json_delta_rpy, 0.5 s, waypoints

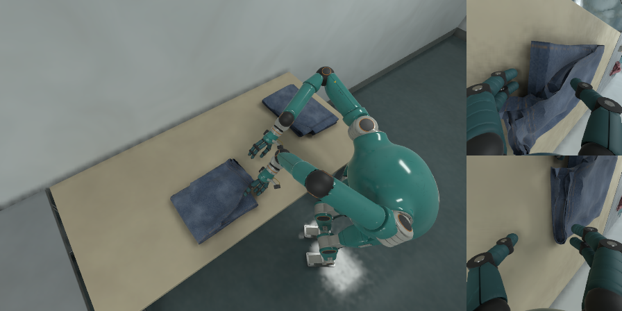R 553 -191 66, 52 44 -73, 57 46 68, 85, tips 0 -52 145, 12 50 146, -12 50 146. L 573 15 48, 51 42 -75, 58 47 66, 85, tips 0 51 145, 12 -50 147, -12 -50 147. Base. Camera 659 579 1195, 1 -56 -83, -100 -6 3

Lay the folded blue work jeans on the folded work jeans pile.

{"right": {"position": {"x": -0.1, "y": 0.0, "z": 0.0}, "thumb": {"thumb_x": 0.0, "thumb_y": -0.2, "thumb_z": 0.0}, "index": {"index_x": 0.0, "index_y": 0.3, "index_z": 0.0}, "middle": {"middle_x": 0.0, "middle_y": 0.9, "middle_z": -0.1}}, "left": {"position": {"x": 2.5, "y": 2.1, "z": -1.2}, "rotation": {"roll": 0.0, "pitch": -0.1, "yaw": -0.5}, "grip": 0.64, "thumb": {"thumb_x": 0.0, "thumb_y": -4.0, "thumb_z": 0.0}, "index": {"index_x": 0.0, "index_y": 3.1, "index_z": -1.0}, "middle": {"middle_x": 0.0, "middle_y": 3.4, "middle_z": -1.0}}, "base": {"forward": 0.1, "left": 0.1, "turn_left": 0.0}}
